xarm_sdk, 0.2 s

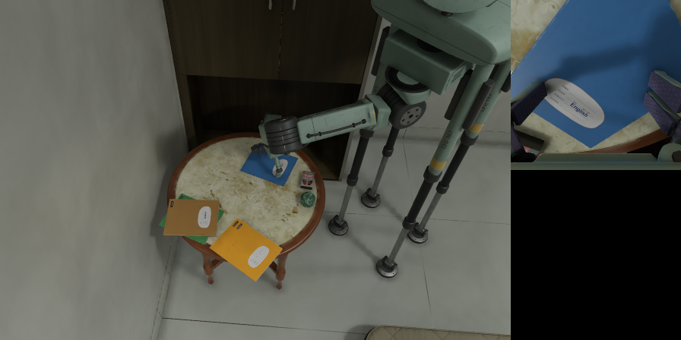R 368 -365 524, 0 -1 -100, -38 -93 1, 120. Base. Camera 1202 410 1933, -43 -45 -79, -72 69 0
arm.set_servo_cartesian([368.1, -365.1, 523.8, 179.6, -0.3, -22.3])
arm.set_gripper_position(850)
base.move(0.0, 0.0, 0.0)

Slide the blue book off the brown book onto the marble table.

arm.set_servo_cartesian([359.4, -362.3, 519.8, 179.8, 0.0, -23.2])
arm.set_gripper_position(847)
base.move(-0.1, 0.1, 0.0)
